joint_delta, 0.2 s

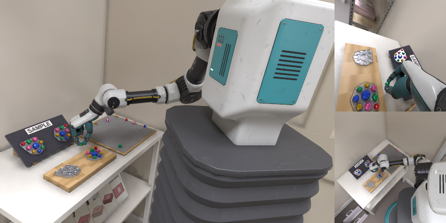R joints -15 41 103 42 -48 -3, 380 -404 66, 0 0 -100, 98 19 0, 1, tips 15 34 124, 16 55 126, 7 45 63, -10 42 56, -22 41 51. Torso joints 454. Base. Camera 316 467 591, -27 -88 -38, -96 23 15

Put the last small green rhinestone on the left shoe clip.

R511345562288416601499t501511497i502488496m500499500r500500500l501500500 B500500500
